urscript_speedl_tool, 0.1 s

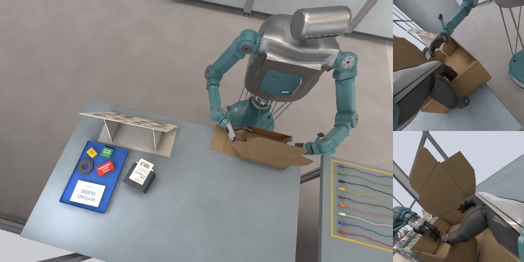R 317 1112 443, 97 7 -24, -23 -10 -97, 74, tips 20 4 125, 21 92 126, 6 94 125. L 536 1157 381, -1 100 -1, 97 0 -25, 48, tips 16 -20 124, 22 -83 125, 4 -84 125. Base. Camera 2056, 3 92 40, 100 -3 0

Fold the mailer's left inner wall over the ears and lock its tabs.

speedl(in_tool([0.000, 0.000, 0.000, 0.00, 0.00, 0.00]), a=5) # right
rq_move(52) # right
set_thumb([0.000, 0.000, 0.000]) # right
set_index([0.000, 0.000, 0.000]) # right
set_middle([0.000, 0.000, 0.000]) # right
speedl(in_tool([0.003, 0.018, 0.012, 0.00, 0.00, 0.00]), a=5) # left
rq_move(135) # left
set_thumb([0.001, -0.015, 0.000]) # left
set_index([0.000, 0.000, 0.000]) # left
set_middle([0.000, 0.000, 0.000]) # left
set_base([0.000, 0.000, 0.00])
